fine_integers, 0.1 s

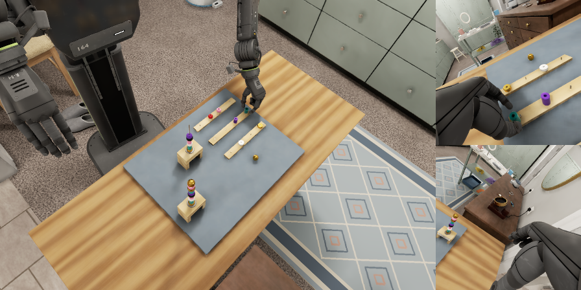R 499 -217 447, 0 0 -100, 100 0 0, 81, tips 13 -10 103, 18 89 104, 3 90 105, -11 90 102, -24 88 86. L 464 332 45, 4 -31 -95, -99 -15 0, 13, tips 13 -21 105, 13 -58 106, 6 -36 62, -8 -34 55, -18 -32 50. Base. Camera 873 -192 892, -36 35 -87, 61 79 7
49947,-21706,44711,-22207,-22202,38,8060,1253,-1036,10329,1775,8899,10427,331,8962,10528,-1055,8990,10218,-2367,8784,8576,46403,33216,4517,22043,-19031,3478,1313,1262,-2132,10491,1309,-5766,10582,560,-3645,6175,-840,-3375,5524,-1819,-3238,4963,0,0,0

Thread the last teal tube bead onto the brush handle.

49862,-21714,44747,-22210,-22205,33,8060,1252,-1034,10329,1776,8898,10427,330,8962,10528,-1056,8989,10218,-2367,8784,8577,46498,33272,3439,22078,-19031,3490,1358,1251,-2139,10492,1302,-5746,10582,558,-3650,6191,-848,-3356,5465,-1800,-3243,4970,2,-5,-1
